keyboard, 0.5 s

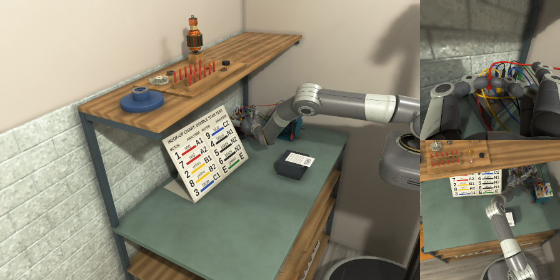R 115 773 1614, -41 0 91, 91 1 41, 2, tips 0 -15 157, 30 95 176, 0 11 160, -30 95 176. Base. Camera 910, -3 49 87, 100 6 0

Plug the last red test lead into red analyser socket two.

> d1 r18 s3 x2
